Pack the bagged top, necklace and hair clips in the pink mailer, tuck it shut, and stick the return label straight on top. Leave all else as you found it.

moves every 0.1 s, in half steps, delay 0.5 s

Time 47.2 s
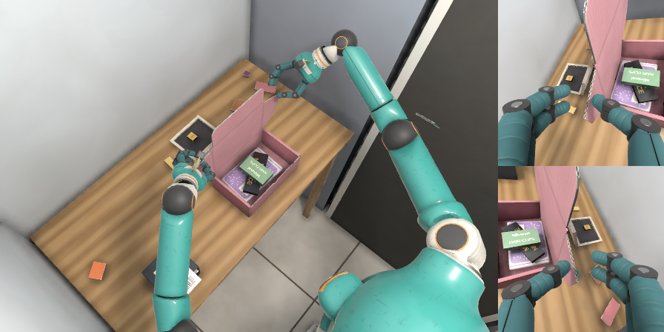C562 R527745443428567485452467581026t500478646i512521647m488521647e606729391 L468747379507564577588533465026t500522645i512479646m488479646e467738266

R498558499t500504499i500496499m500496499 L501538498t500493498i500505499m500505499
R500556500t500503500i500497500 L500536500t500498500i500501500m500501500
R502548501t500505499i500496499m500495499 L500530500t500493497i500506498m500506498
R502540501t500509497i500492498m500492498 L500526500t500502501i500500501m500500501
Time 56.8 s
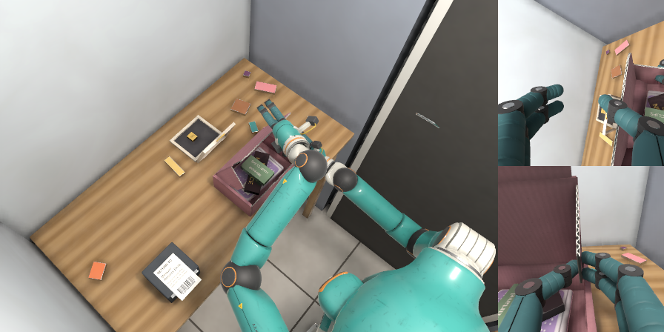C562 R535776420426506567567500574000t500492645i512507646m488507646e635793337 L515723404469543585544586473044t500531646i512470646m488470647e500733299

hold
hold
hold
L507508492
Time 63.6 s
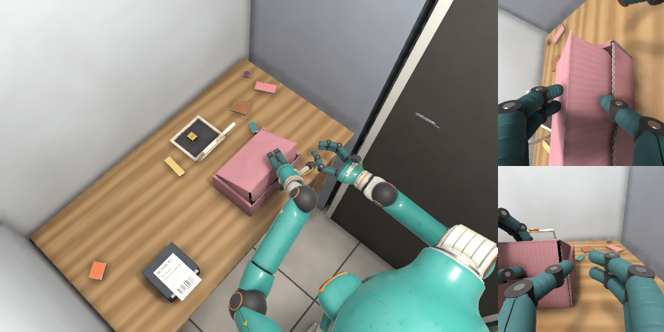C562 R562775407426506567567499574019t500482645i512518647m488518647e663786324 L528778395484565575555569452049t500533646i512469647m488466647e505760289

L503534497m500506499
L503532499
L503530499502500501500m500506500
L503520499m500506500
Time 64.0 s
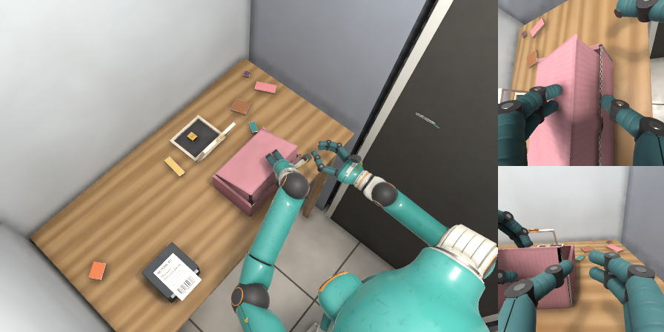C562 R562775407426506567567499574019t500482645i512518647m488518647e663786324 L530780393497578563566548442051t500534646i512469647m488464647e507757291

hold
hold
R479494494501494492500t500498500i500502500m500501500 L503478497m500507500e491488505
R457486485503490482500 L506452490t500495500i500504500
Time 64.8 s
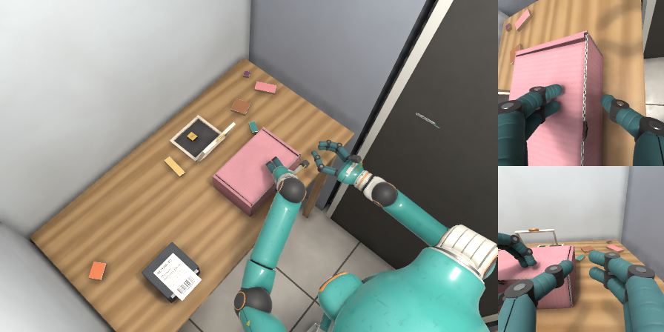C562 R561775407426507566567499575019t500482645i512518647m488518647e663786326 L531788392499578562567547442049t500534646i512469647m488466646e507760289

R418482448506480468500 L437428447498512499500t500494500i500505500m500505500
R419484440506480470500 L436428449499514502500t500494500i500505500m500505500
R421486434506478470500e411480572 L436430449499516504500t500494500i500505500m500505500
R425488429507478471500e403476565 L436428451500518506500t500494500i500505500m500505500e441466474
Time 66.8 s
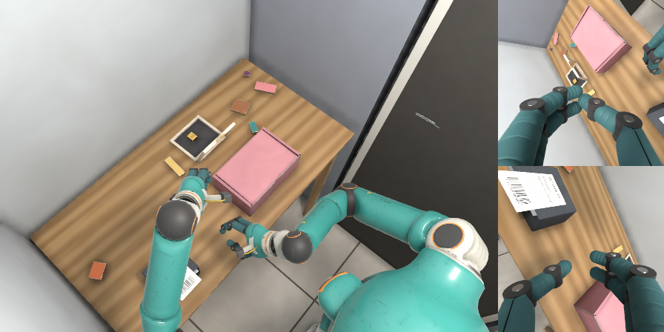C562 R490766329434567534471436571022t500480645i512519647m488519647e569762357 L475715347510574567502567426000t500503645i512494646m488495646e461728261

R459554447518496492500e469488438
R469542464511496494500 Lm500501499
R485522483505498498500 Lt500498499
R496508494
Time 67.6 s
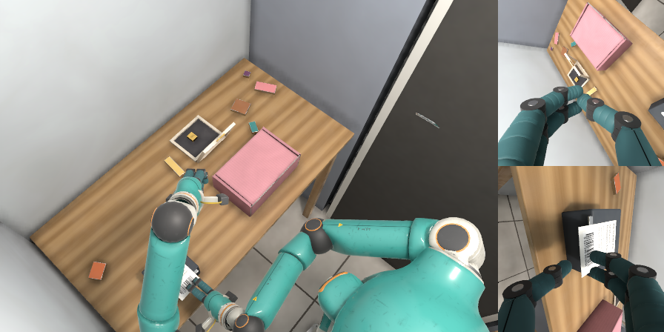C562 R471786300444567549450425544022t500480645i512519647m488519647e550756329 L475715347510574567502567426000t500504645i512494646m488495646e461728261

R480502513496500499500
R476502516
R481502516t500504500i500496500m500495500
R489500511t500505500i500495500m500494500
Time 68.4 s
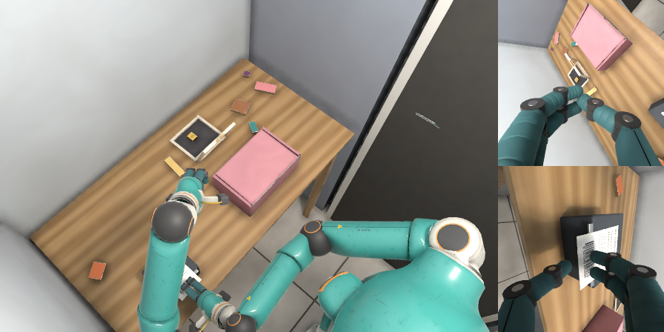C562 R467787303444567548449426545022t500480645i512519647m488518647e549755330 L475715348510574567502567426000t500503645i512494646m488494646e461728261

R500494500t500505500i500494500m500494500
R500494500t500505500i500494500m500498499
Rt500501500i500499500m500497499
Rt500504498i500497498m500494497
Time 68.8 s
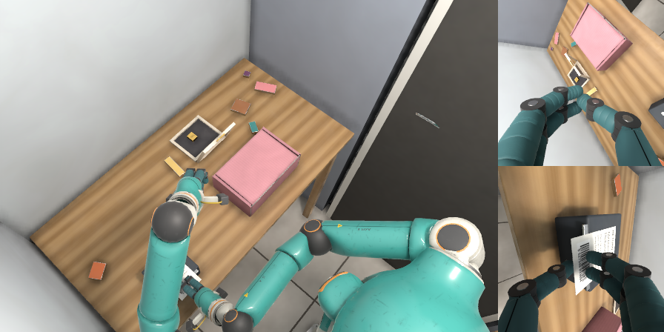C562 R466786303444567548450426545009t500486645i512513647m488511647e549755330 L475715347510574567502567426000t500503645i512494646m488494646e461728261

Rt500507496i500494497m500492497
R500500500t500509495i500493496m500491496
hold
R500498500t500509496i500493497m500491496
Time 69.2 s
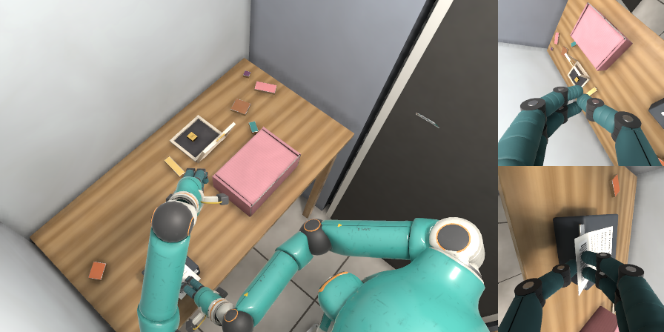C562 R466785303444567548450426545001t500490646i512508648m488508648e549754330 L475715348510574567502567426000t500503645i512494646m488494646e461728261

R497486503
R493472508
R490462509t500507497
R487458512
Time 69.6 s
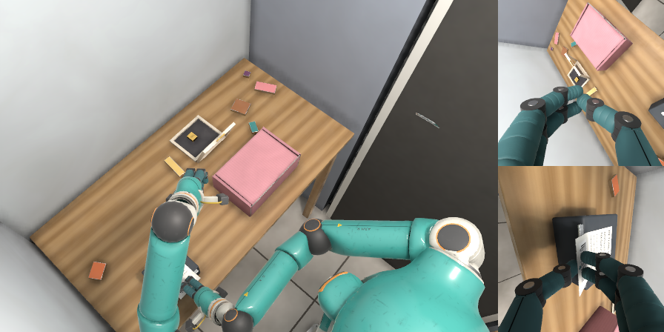C562 R466785304444567548450426545000t500491645i512507646m488507647e549754330 L475715348510574567502567426000t500503645i512494646m488494646e461728261

R484454513e486470507
R485450516e487466510
R491450522502500501500
R501454530
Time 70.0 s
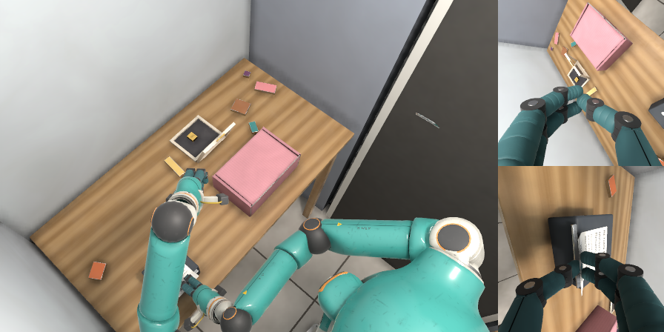C562 R465781305444567548449426545000t500493644i512506646m488506647e548752331 L475715348510574567502567426000t500503645i512494646m488494646e461728261

R520460547503500503500
R539462565504500506500
R549472576506500507500
R554480580508500507500e545510581
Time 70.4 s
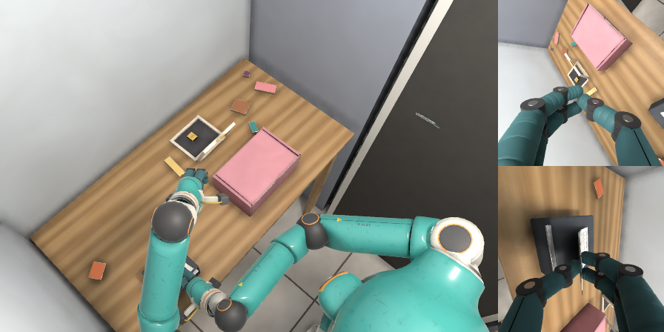C562 R461770308444567548449426545000t500493644i512506646m488506646e545745333 L475715347510574567502567426000t500503645i512494646m488494646e461728261

R556490581507500509500e554510582
R555498582509502510500e560512576
R555500584509502510500
R555500582510500508500 L501504503
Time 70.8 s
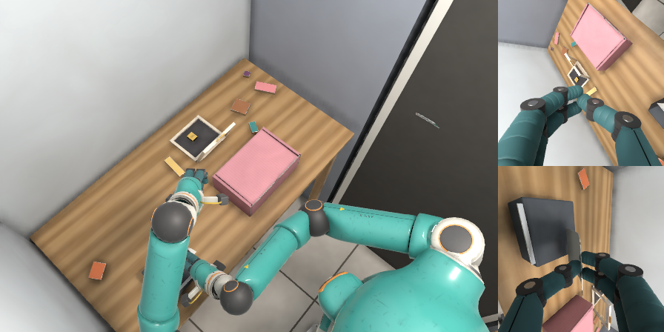C562 R467761320442564550452423542000t500493644i512506646m488506646e550746346 L475715348510574567502567426000t500503645i512494646m488494646e461728261

R555500584510500508500 L507522516500506504500
R555502584509500510500e585502562 L513542531501512507500
R555504584509500510500e592498560 L516562545503518510500
R553504584507500509500e596498551 L520572553503520514500
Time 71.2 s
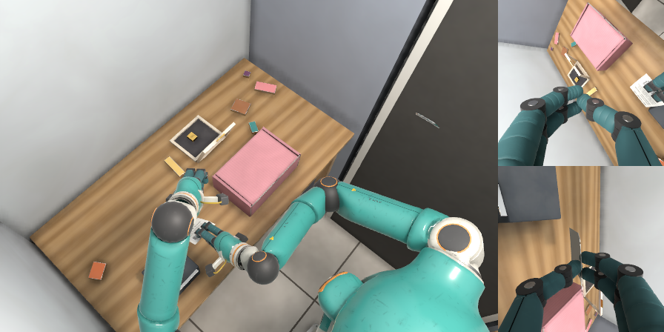C562 R479759338437556554458417538000t500493644i512506646m488506646e564749363 L475715347510574567502567426000t500503645i512494646m488494646e461728261

R550506585507502509500e597498543 L521578556503522514500
R548508584509502510500e599494537 L520576558503522514500
R549512582509500510500e602492530 L520576558503522514500
R547512583507500509500e601488523 L523576556503522514500
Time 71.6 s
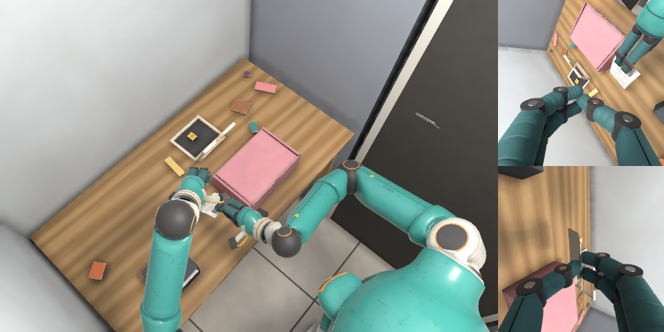C562 R491759356433548557464412531000t500493644i512506646m488506646e583750377 L476721352512574566495567426000t500503645i512494646m488494646e463732263

R547512583507500509500e598484518 L523576556503520514500
R545512581509500510500e591482510 L523576556504520512500
R540512568508500507500 L521576556504522512500
R529508552505500504500 L521576556505522515500
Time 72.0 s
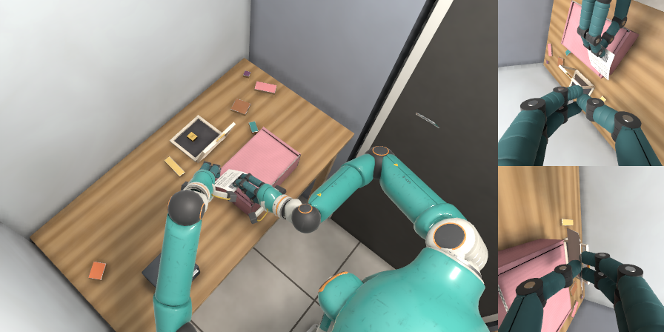C562 R502761375431539560471408526000t500493644i512506646m488506646e605749385 L481738365515574566476567430000t500503645i512494646m488494646e468739268

R515506527 L521576556505520515500
L521574556504520512500
L516562545502518512500
L513546533503512510500
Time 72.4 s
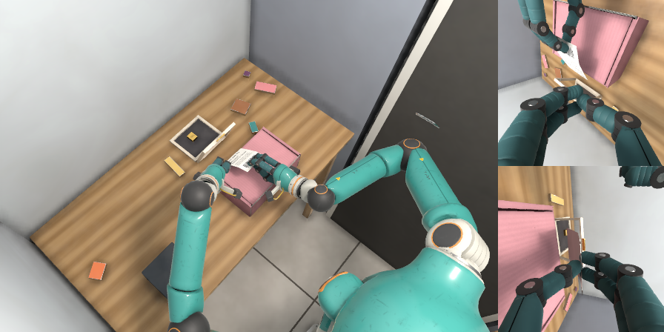C562 R512763393428530562477405520000t500493644i512506646m488506646e624745388 L486755377518574564458565437000t500503645i512494646m488494646e474744274

L508524518502506505500
hold
hold
hold
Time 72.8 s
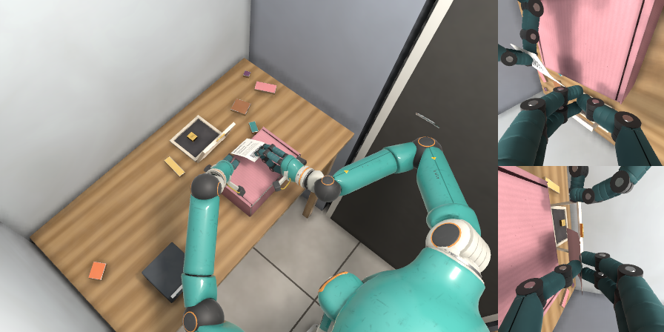C562 R515764398428529563479404519000t500493644i512506646m488506646e628744388 L490772389522575563442562447000t500503645i512494646m488494646e482746281

R503512497500498500500
R509526493
R514536491496498499500
R516538487495500496500 L501502503
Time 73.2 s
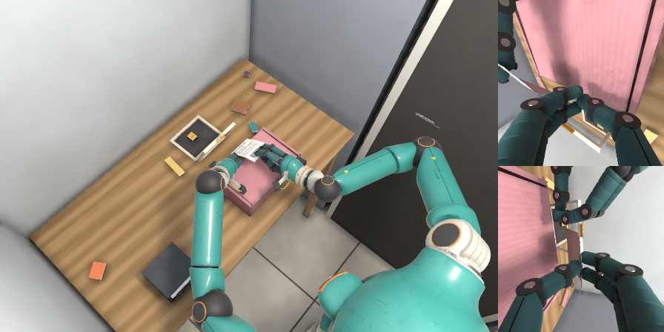C562 R515764398428529563479404519000t500493644i512506646m488506646e627744388 L491776392522575563438560450000t500503645i512494646m488494646e484746283

R516532487491500490500 L511504515
R514528486485500483500 L525506529
R513524490482500480500e491472512 L533508537
R510524491481500477500e488470513 L534510539
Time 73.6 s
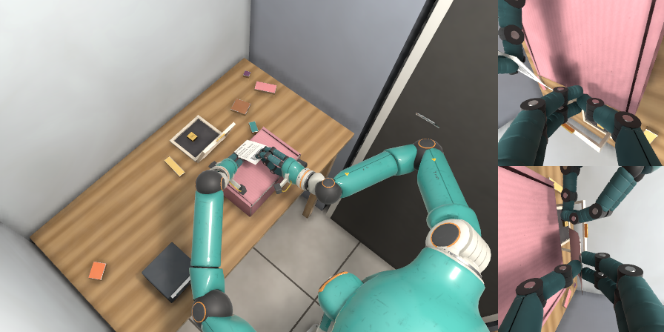C562 R517769396427530561478404520000t500493644i512506646m488506646e630746386 L491776392522575563438560450000t500503645i512494646m488494646e484746283

R507516494484500481500 L533510541
R505510498488500487500 L530510538
R503506499 L522518526
L512522513500500500500
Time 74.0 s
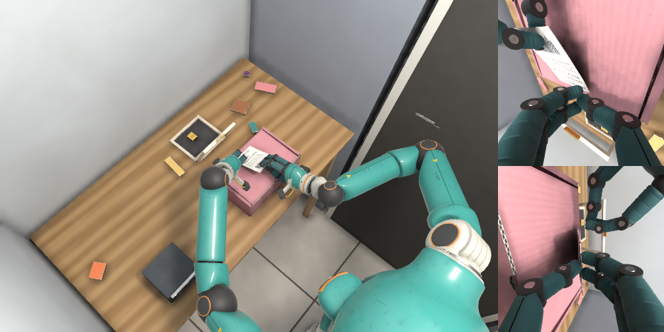C562 R520775393431543558468410529000t500493644i512506646m488506646e630745387 L496777398522575563438560450000t500503645i512494646m488494646e489744288

L505526504
L503522499
R501500498 L510508491
R500500500498500499500 L520496482
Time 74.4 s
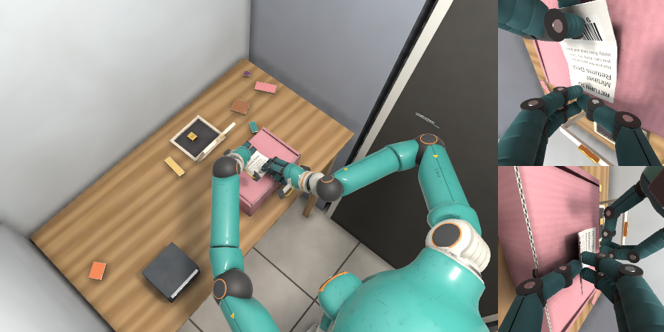C562 R521779392436555554459416536000t500493644i512506646m488506646e628741388 L502780406522575563438560450000t500503645i512494646m488494646e497741295

R500500500 L520502482t500494497i500506497m500506498
L513510488t500499499i500501499m500502499
L507512492t500499500m500501500
Lt500496499i500503499m500503499
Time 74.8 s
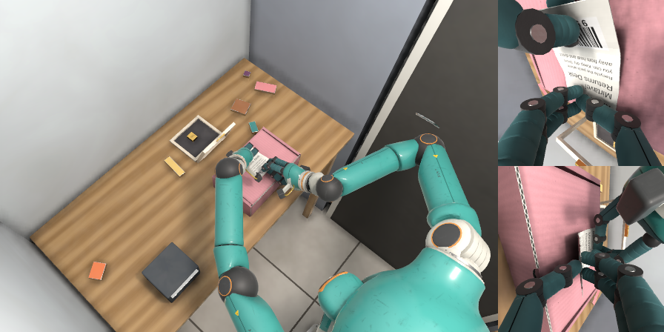C562 R521778392436555554459416536000t500493644i512506646m488506646e628741388 L503784405522574563438561450000t500503644i512494646m488494646e498742295

hold
L503508499
hold
Ri500493496m500493497
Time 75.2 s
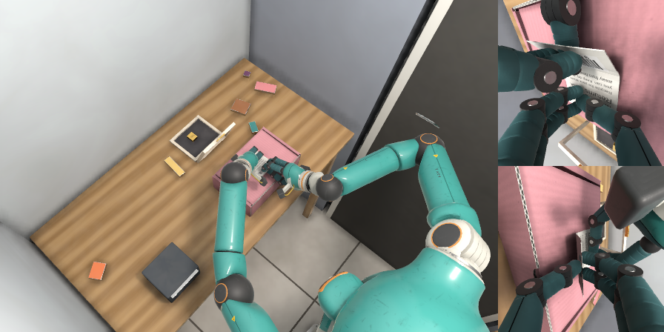C562 R521778392436556553458417537000t500493644i512506646m488506646e628741388 L507784403522574564438561450000t500502644i512493646m488494646e496746292

hold
R500496500
hold
hold
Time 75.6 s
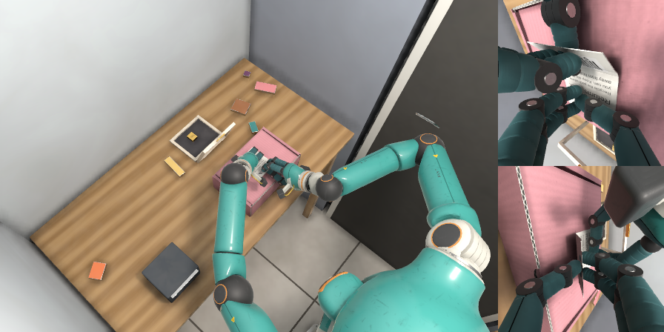C562 R521779392436556553458417537000t500493644i512506646m488506646e628741388 L506784403522574564438561450000t500501644i512493646m488494646e496746292

hold
Rt500503499i500496499m500496499
Rt500499500i500499500m500500501
Rt500498500i500501500m500502500
Rt500497500i500503500m500503500
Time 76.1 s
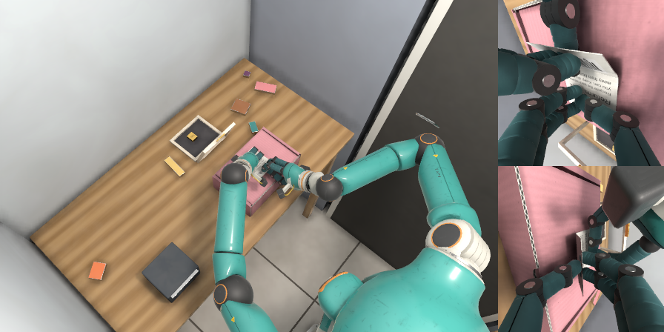C562 R521778392436556553458417537000t500493644i512506646m488506646e628741389 L507784403522574563438561450000t500501644i512493646m488494646e496746292

Rt500497500i500505500m500505500
Rt500494500i500507500m500509500
Rt500493500i500506500
Rt500493500
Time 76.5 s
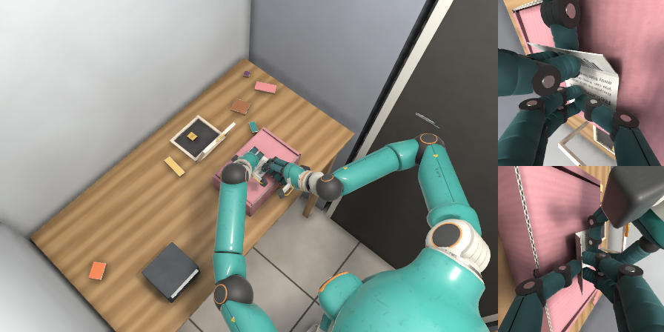C562 R521778392436556553458417537000t500491645i512507646m488506647e628741389 L507784403522574563438561450000t500501644i512493646m488494646e496746292

Rt500495500i500503501
Rt500497500
R503500499499500497500
R505500498495500491500
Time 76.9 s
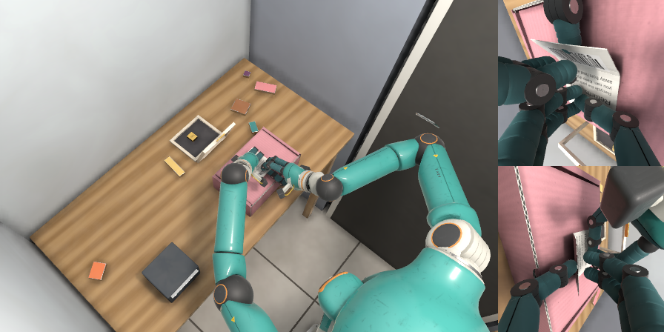C562 R521778392436556553458417537012t500485645i512513646m488514647e628741389 L507784403522574563438561450000t500501644i512493646m488494646e496746292

R505500498488500487500t500501500
R503500497485500483500
R503500499483500483500t500502500
R503502499483500483500t500502500
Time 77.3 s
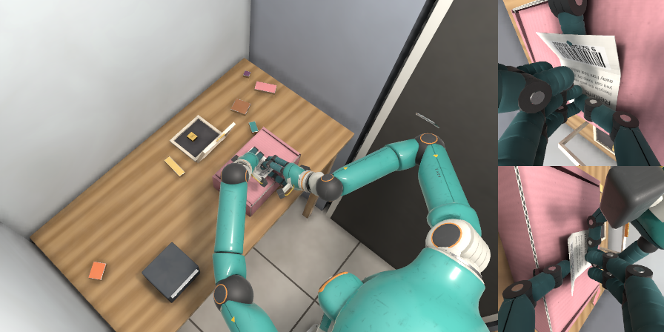C562 R521778392437556553458417537019t500479645i512516647m488516647e628741389 L507784403522574563438561450000t500501644i512493646m488494646e496747292

R503502499484500481500t500502500
R501500498484500481500
R501498496486500486500t500502500
R506500496491500490500t500501500
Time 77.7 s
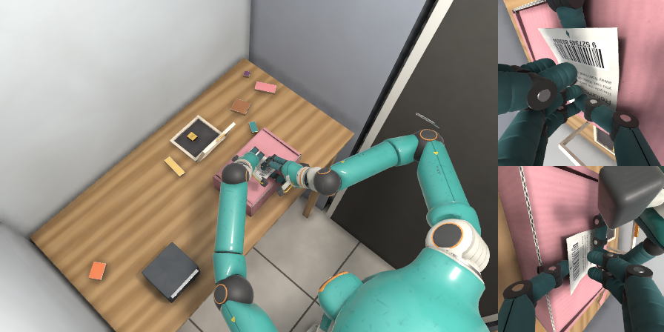C562 R522779392444568547449427545019t500480646i512516647m488516647e625737390 L507784403522574563438561450000t500501644i512493646m488494646e496747292

R509500493
R513500488
R513500488
hold
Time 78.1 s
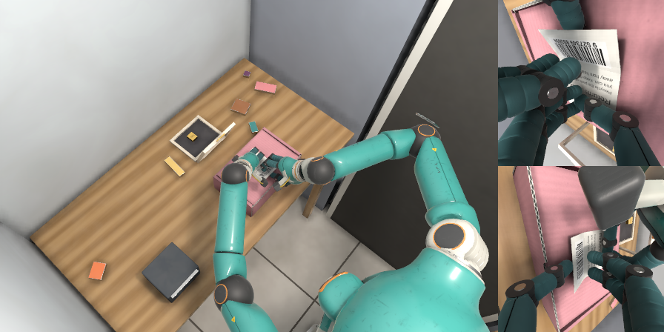C562 R523779391453579538440439552016t500482646i512516647m488516647e622733391 L507784403522574563438561450000t500500644i512493646m488494646e496747292

hold
hold
hold
hold
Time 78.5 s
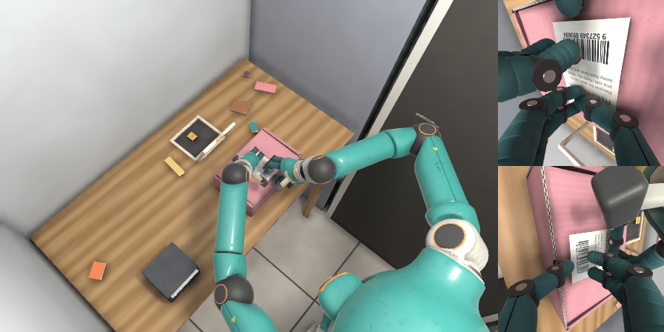C562 R525779388455581537439441553016t500483646i512516647m488516647e623733391 L507784403522574563438561450000t500500644i512493646m488494646e496747292

R497504501
hold
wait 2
L488496493
R500500500501500503500 L473486483
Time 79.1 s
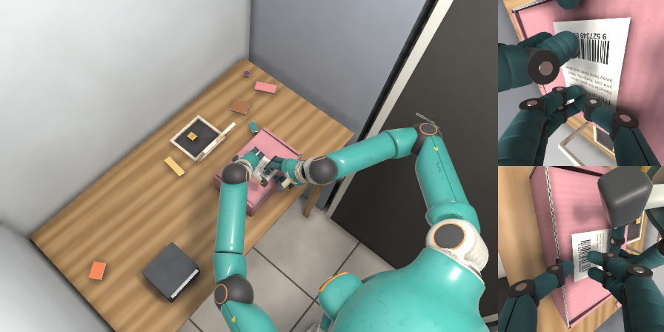C562 R525779388455581537439441553016t500483646i512516647m488516647e623733391 L507784403522574563438561450000t500500644i512493646m488494646e496747292

R500496500506496507500 L449486465t500499499
R497494503510490508500 L433494452
R487496510510488508500 L429500450t500497498i500504498m500505498
R477498519508488507500 L442504457t500495497i500505498m500505498
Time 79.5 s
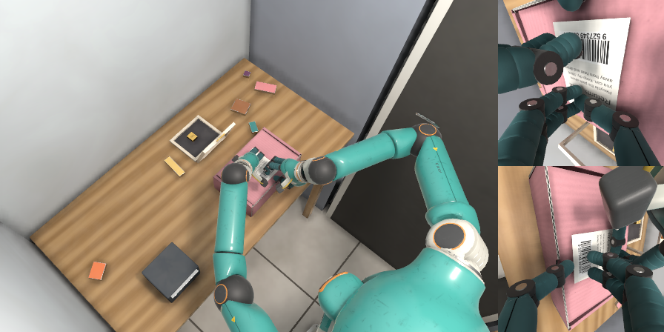C562 R525780389455581537439441553016t500483646i512516647m488516647e623733391 L506784402522575563438560450000t500501644i512494646m488494646e495747291

R466502532504492506500e488498502 L462512472t500493496i500506497m500506497
R459504538e473500502 L481518484i500507497m500507497
R458504539e468504500 L492516493t500499499i500502499m500502499
R460506536502500501500e468506498 Lt500499501i500501500m500501500
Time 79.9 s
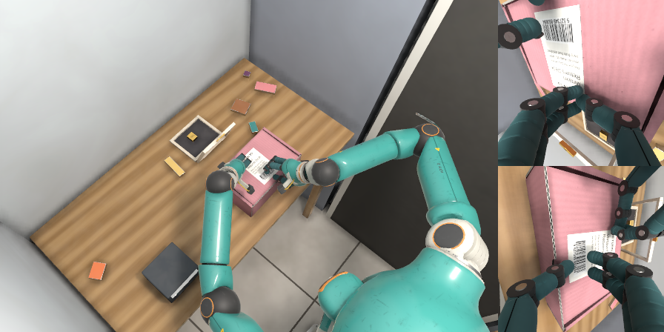C562 R524778389448576539439435546016t500483646i512516647m488516647e625733391 L493782393522575563438560450000t500502644i512494646m488495646e486749283

R473514524 Lt500497500i500503499m500503499
R489518511 Lt500498500
R499514504 Lt500498499
hold
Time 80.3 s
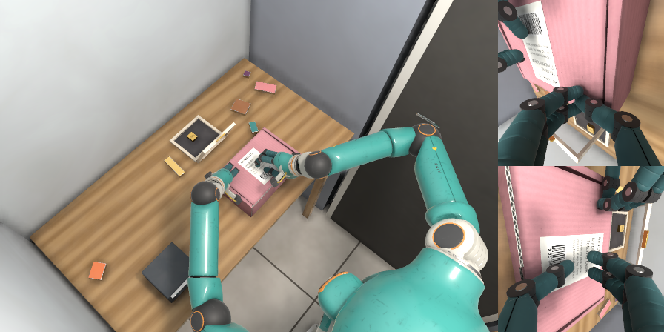C562 R515779397445574538439433543016t500483646i512516647m488516647e621733391 L488784388522574563438561450000t500501643i512494646m488495646e483752279

Rt500496502
Rt500494502
R503506499t500493502
R516506487t500492503
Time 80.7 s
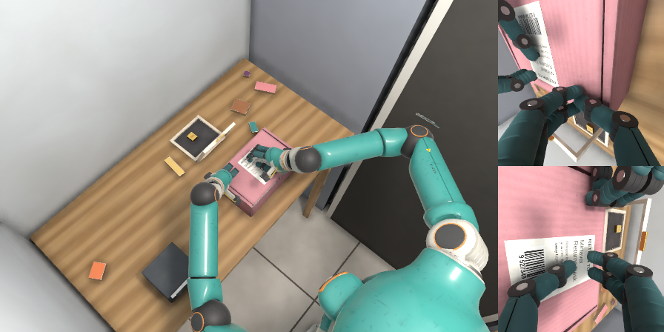C562 R512781400445574539440432542012t500486644i512516647m488516647e618735391 L488784388522574563438561450000t500500644i512493646m488494646e483752279

R533504472t500491503
R544504466
R546506471t500490503
R542506497
R530504527t500490503
R503504542t500490503
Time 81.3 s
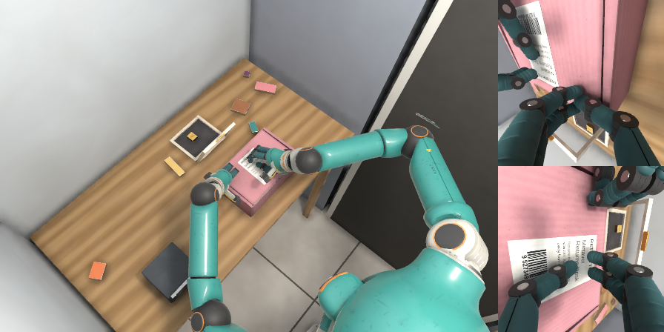C562 R514781398444573539440432542012t500487644i512516647m488516647e621735391 L488784388522574563438561450000t500500644i512493646m488494646e483752279

R473506545t500490503
R459506544e464500505
R456508541e460500503
R456508541
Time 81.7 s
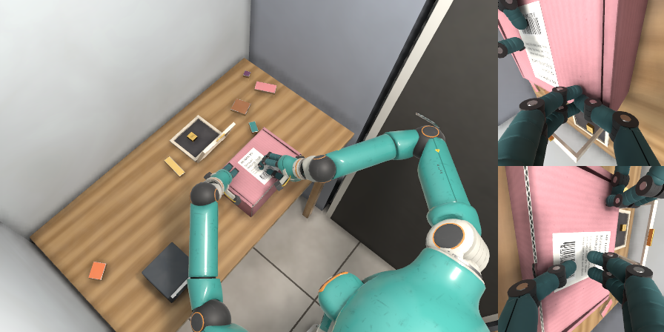C562 R522781395444573539440432542014t500485645i512516647m488516647e628733391 L488784388522574563438561450000t500500644i512493646m488494646e483752279

R457508539
R457508522
R456510497
R456510476
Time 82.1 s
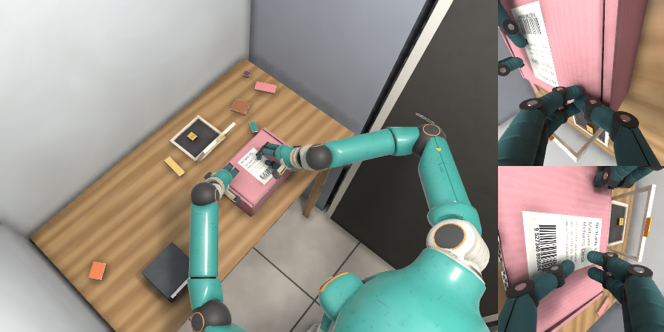C562 R517780404444574539440432542016t500483645i512516647m488516647e622733391 L488784388522574563438561450000t500500644i512493646m488494646e483752279

R462510461t500491503
R484510453
R510510452
R530512456
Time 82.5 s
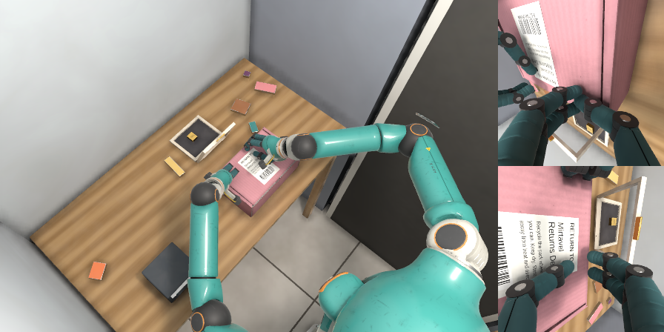C562 R507780410445574539439433542016t500483645i512516647m488516647e613734391 L488784388522574563438561450000t500500644i512493646m488494646e483752279

R540512458e531500504
R547512458t500490503
R547510458t500489503
R545510462
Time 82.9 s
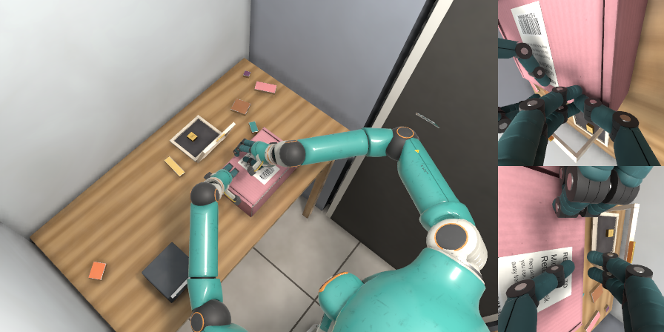C562 R502780402445574539440432542015t500484645i512516647m488516647e609736390 L488784388522574563438561450000t500500644i512493646m488494646e483752279

R539510466
R525510480
Rt500489503
Rt500488503
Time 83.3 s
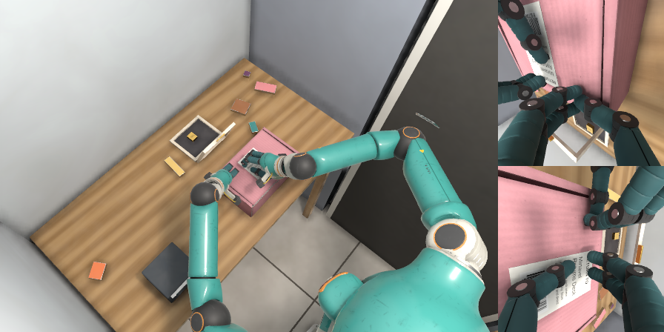C562 R510780393444573539440432542015t500484645i512516647m488516647e616736391 L488784388522574563438561450000t500500644i512493646m488494646e483752279

hold
R503506499t500489503i500499500m500499500 L499502502
R503492497 L500488500
R506474496t500485502i500504500m500504500 L499470497
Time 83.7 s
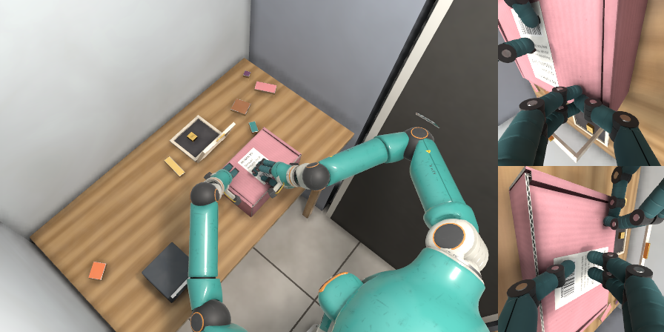C562 R516780388444573539440432542015t500484645i512516647m488516647e619737391 L488784388522574563438561450000t500500644i512493646m488494646e483752279

R514456491t500478500i500513500m500512500 L494454487t500505501i500498500m500498500
R524448484t500490499m500512500 L491448475t500518502i500486501m500486501
R533446477t500501498 L487448463t500524501i500481500m500479500
R539444472t500507499e524458505 L484446453t500522500i500481500m500481500
R542444470 L483446450
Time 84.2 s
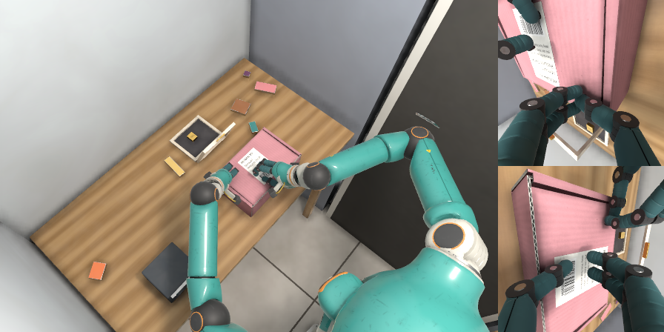C562 R517778387445574539440432542024t500475648i512516647m488516647e619735391 L488781388522575563438560450000t500501644i512494646m488494646e482751279

R540446471 L482446452i500494500e467482465
R534456475498500499500 L486456460
R526468483 L490466472
R514482493 L495484485
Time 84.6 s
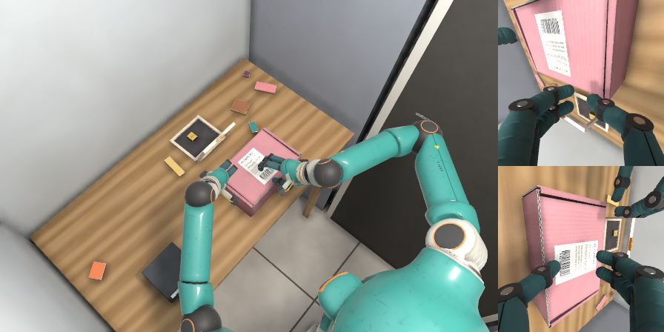C562 R524766383444573539440432542042t500468646i512528647m488527647e624728392 L485769380521575563438560450029t500523646i512478647m488477647e476748273

hold
hold
R500502500
hold
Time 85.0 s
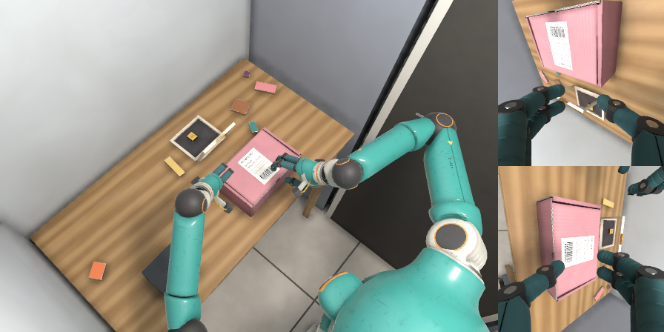C562 R531756377444574539440432542040t500471646i512528647m488528647e628720392 L482759371522575563438560450040t500529645i512472647m488472647e470745267

hold
hold
hold
hold
hold
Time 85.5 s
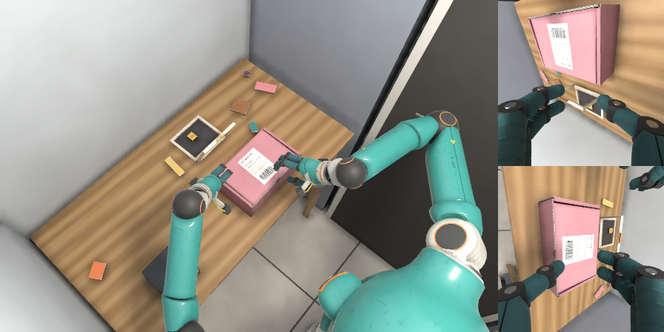C562 R532755377445574539440432542040t500471646i512528647m488528647e628720392 L482758371522575563438560450040t500529645i512472647m488472647e470745267

L500500500
hold
hold
hold
R501500498
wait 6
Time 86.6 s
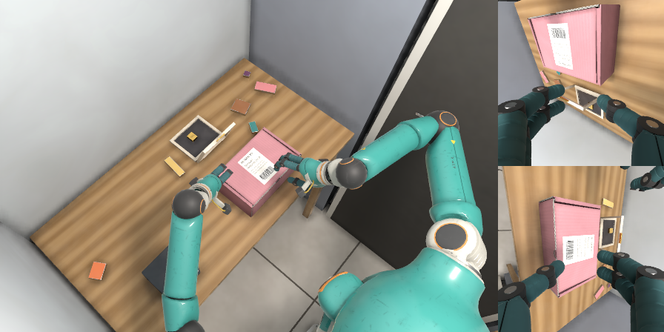C562 R532755377445574539440433542040t500471646i512528647m488528647e628720392 L482758371522575563438560450040t500529645i512472647m488472647e470745267

hold
hold
hold
hold
